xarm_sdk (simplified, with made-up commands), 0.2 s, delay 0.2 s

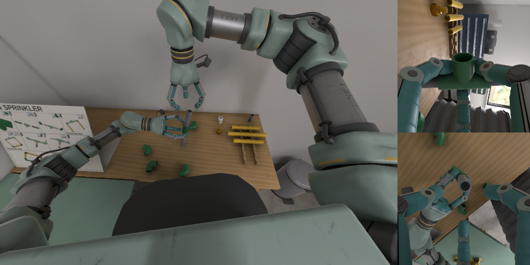R 480 -10 282, 0 0 -100, -100 -3 0, 61, tips 0 -38 146, 33 19 147, -33 20 146. L 488 9 122, -9 -97 -21, 49 -23 84, 30, tips 0 21 145, 17 -12 145, -22 -15 146. Base. Head -7 53. Camera 101 -8 598, 60 -7 -80, -12 -99 0
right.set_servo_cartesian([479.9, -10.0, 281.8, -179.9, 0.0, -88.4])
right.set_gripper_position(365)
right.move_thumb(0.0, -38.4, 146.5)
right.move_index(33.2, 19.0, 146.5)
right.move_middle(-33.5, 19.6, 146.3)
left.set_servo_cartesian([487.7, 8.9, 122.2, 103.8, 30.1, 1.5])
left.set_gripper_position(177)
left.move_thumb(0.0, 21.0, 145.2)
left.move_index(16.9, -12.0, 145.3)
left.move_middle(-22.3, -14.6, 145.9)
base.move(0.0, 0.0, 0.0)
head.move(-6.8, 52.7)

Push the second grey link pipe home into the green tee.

right.set_servo_cartesian([479.8, -0.7, 279.2, -179.9, 0.1, -88.3])
right.set_gripper_position(363)
right.move_thumb(0.0, -38.2, 147.2)
right.move_index(33.7, 19.1, 146.4)
right.move_middle(-33.1, 19.5, 146.3)
left.set_servo_cartesian([489.2, 0.8, 114.8, 92.0, 28.5, -2.4])
left.set_gripper_position(88)
left.move_thumb(1.0, -3.0, 132.6)
left.move_index(-24.3, 4.9, 112.2)
left.move_middle(22.7, 7.4, 107.9)
head.move(-6.9, 52.7)
